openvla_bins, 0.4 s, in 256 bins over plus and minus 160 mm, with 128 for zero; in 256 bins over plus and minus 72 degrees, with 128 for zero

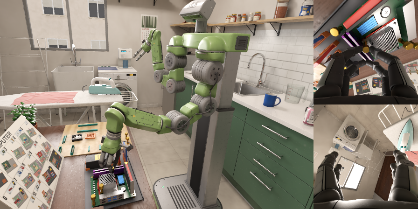R -131 -430 1600, -47 34 81, -56 59 -58, 126, tips 18 -74 147, 18 74 147, -18 74 147, -18 -74 147. L -211 270 825, -21 92 32, -25 27 -93, 12, tips 19 14 147, 18 -14 147, -18 -6 144, -18 7 143. Base. Camera 1381, 4 -94 -34

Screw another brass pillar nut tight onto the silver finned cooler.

128 128 128 128 128 128 255 128 128 128 128 128 128 128 128 128 128 128 128 137 125 135 125 210 158 0 128 128 128 128 128 128 128 128 128 128 128 128 128 128 128
